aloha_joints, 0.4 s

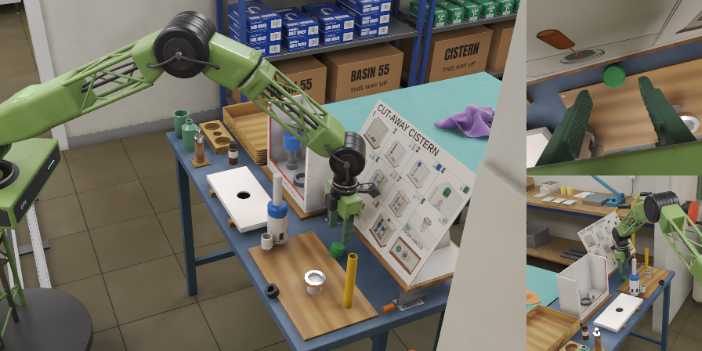R joints 5 58 72 -1 52 -32, 1046 -83 860, -2 -1 -100, 47 -88 0, 59. Torso joints 648. Base. Camera 961 -1389 1908, -7 83 -56, 100 9 0
[0.080, 1.009, 1.249, -0.019, 0.902, -0.562, 0.57, 0.648, 0.000, 0.000, 0.000]

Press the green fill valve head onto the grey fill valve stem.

[0.081, 1.012, 1.248, -0.017, 0.899, -0.559, 0.57, 0.648, 0.000, 0.000, 0.000]
